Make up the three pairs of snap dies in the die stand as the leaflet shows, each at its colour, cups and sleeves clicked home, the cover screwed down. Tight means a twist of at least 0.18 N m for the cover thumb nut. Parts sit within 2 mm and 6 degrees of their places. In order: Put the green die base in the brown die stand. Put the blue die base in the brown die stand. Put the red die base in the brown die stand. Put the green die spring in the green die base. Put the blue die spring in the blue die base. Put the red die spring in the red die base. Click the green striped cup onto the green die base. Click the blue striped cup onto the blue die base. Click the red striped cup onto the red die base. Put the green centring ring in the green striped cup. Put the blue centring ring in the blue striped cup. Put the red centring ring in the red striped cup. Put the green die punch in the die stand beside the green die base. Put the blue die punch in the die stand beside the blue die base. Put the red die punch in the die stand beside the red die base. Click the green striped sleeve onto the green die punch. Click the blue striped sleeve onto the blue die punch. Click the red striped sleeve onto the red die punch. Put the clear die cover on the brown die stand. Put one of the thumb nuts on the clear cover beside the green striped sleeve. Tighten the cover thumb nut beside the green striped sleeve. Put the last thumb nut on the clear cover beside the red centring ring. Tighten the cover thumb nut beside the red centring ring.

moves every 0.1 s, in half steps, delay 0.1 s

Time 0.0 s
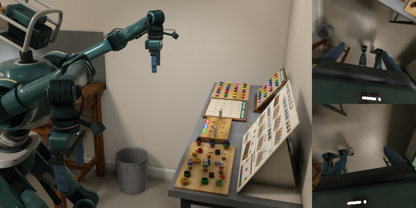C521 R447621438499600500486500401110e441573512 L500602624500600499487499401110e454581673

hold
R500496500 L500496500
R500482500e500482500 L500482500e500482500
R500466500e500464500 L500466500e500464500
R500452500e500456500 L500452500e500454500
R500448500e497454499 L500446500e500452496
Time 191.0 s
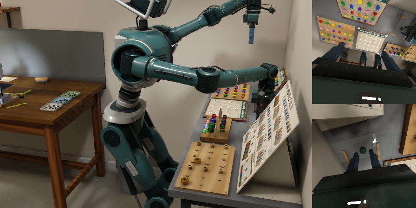C521 R616655596500600500404500527032e548598562 L615582671500600499474499404110e576560726

hold
hold
hold
R500510500
R498518501
R498520501
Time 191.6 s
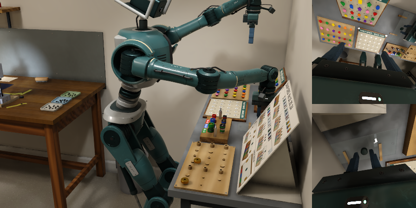C521 R617657596501600499404501528032e549599563 L615581671500600499474499404110e576560726

R500518500
R501514502
R501508502
hold
hold
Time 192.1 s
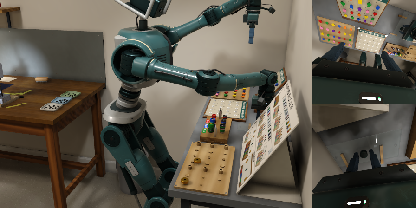C521 R616661596501600499404501528032e548601564 L615582671500600499474499404110e576560726

R500500500500500500493
hold
R500500500500500500493
R500500500500500500493
hold
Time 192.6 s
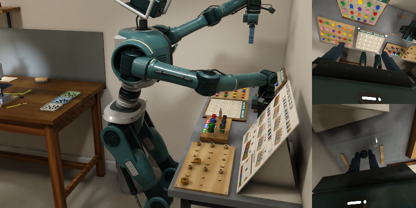C521 R617661596501600499404501528022e548601564 L615582671500600499474499404110e576560726

R500500500500500500493
hold
R500500500500500500493
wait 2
R500476500
R500452500
R500436500500496500500
R496436500501492502500
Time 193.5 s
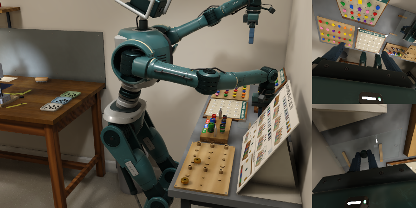C521 R617658596501600499404501528021e549598563 L615582671500600499474499404110e576560726

R484448498501480502500
R470464500500466500500
R461476499500462500500
R458480498500462500500
R458484498501462502500
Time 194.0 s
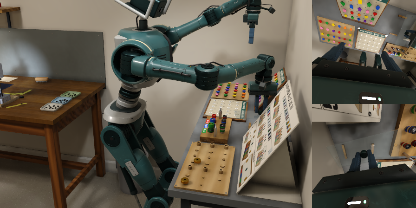C521 R611644596501600499400501506021e546593557 L615582671500600499474499404110e576560726

R458486498501462502500
R456488499500460500500
R456488499500462500500
R456490499499462503500
R456492499499462503500
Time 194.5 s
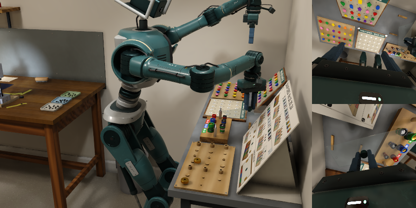C521 R600641596501600499404501473021e541592548 L615582671500600499474499404110e576560726

R454492499500462500500
R454492497500462500500
R455492497501462502500
R456494499501462502500
R456496499500462500500
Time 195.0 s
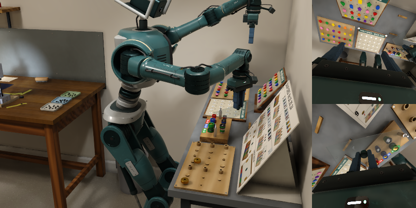C521 R587638596501600499422500437021e536591541 L615582671500600499474499404110e576560726

R454498497500460500500
R454498497501460502500
R454500499499462503500
R456504499498464501500
R458510498500464500500
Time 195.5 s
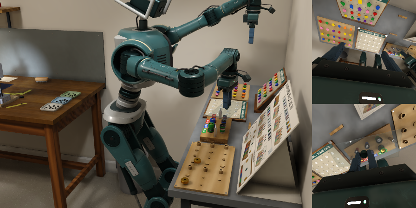C521 R576638596501600500447500415021e530592535 L615582671500600499474499404110e576560726

R469516498501470502500
R483520501501478502500
R494514500
R498504501500498500500
hold
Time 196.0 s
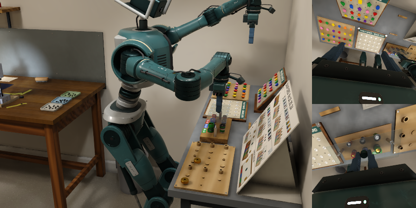C521 R568641596500600499472500404021e527594533 L615582671500600499474499404110e576560726

hold
R500504500
R500510500
R500510500
R502506499
R500506500
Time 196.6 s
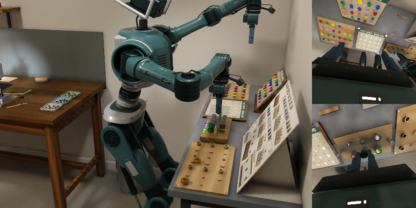C521 R567643596500600499472500404021e527595533 L615582671500600499474499404110e576560726

R500508500
R500508500
R500510500
R500510500
R500510500
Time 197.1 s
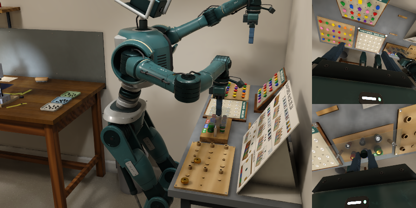C521 R568645596500600499472500404021e527596533 L615582671500600499474499404110e576560726

R500510500
R500508500
R500504500
hold
hold
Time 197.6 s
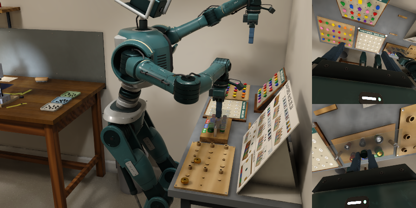C521 R568648596501600500472500404021e527597532 L615581671500600499474499404110e576560726

R500502500498500501515
R500502500498500501508
hold
hold
hold
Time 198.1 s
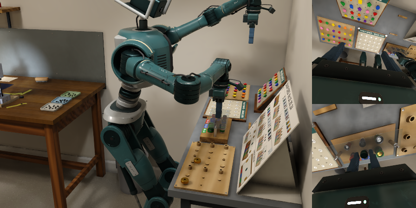C521 R568648596500600499472499404029e527597533 L615582671500600499474499404110e576560726

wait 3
R500482500
R498466494
R489466474
R478476446
R467486420
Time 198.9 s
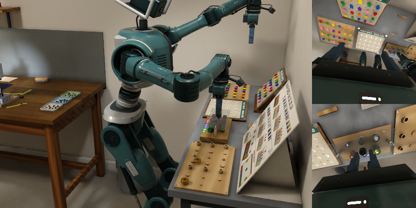C521 R567643593500600499472499404029e525594531 L615582671500600499474499404110e576560726

R461496404500500500506
R456504399e397492445
R456510399500500500500e395488455
R457514396
R457516396
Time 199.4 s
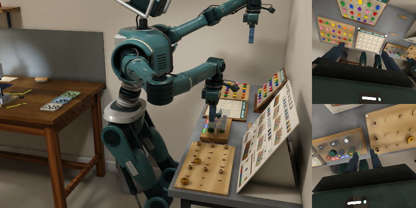C521 R557641571501600499472500404035e500592518 L615581671500600499474499404110e576560726

R458520398500498500500
R459524400
R460530402
R461536406
R467544419
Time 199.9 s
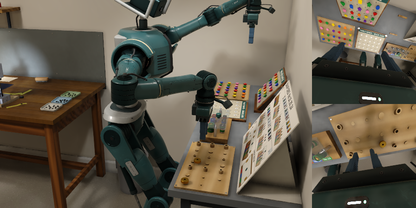C521 R544648541501600500473500404035e473590514 L615581671500600499474499404110e576560726

R475546439
R486540465
R494532485
R498518496
hold
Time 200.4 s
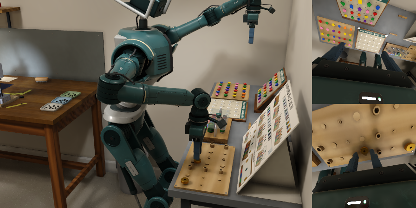C521 R537658528500600500473500404035e464590515 L615581671500600499474499404110e576560726

hold
hold
R502506499
R502512499
R500516500
R500514500
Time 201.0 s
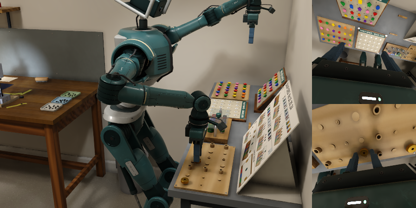C521 R538661527500600499473499404035e465590515 L615582671500600499474499404110e576560726

R500510500
R500506500
R500504500
hold
hold
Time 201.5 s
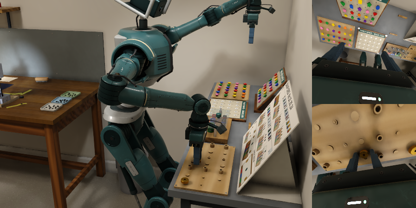C521 R538663527500600499473499404035e465590515 L615582671500600499474499404110e576560726

R500500500500500500493
hold
R500500500500500500493
R500500500499500498493
hold
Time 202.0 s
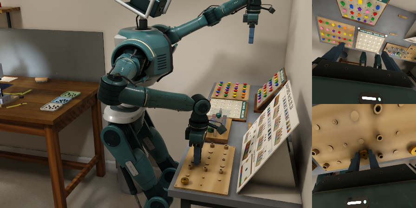C521 R537663527500600499473499404026e465590515 L615582671500600499474499404110e576560726

R500500500500500500493
hold
hold
hold
hold
R502478504500498500500
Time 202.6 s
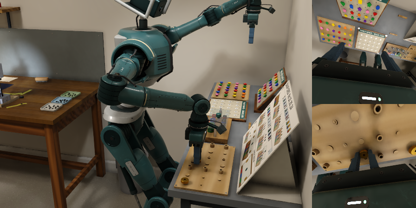C521 R538663527501600499473499404025e465590515 L615582671500600499474499404110e576560726

R505456511500494500500
R514440533500490500500
R528434558500486500500
R537440575501482502500
R541450585501480502500e576500497
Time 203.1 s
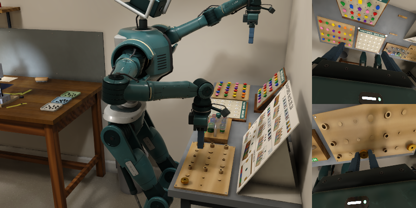C521 R542650536501600499481499402025e468590514 L615581671500600499474499404110e576560726

R544460590500480500500e586502504
R544466592500482500500e589502507
R544476592501482502500
R545482589500482500500
R540492581500484500500
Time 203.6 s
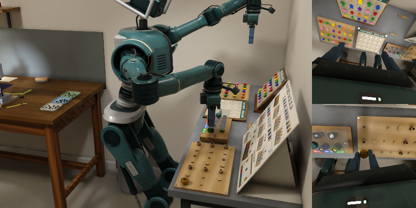C521 R555640561500600499499499400025e492591515 L615582671500600499474499404110e576560726

R531502565500488500500
R519512540502492499500
R509518518502496499500
R502514506
hold
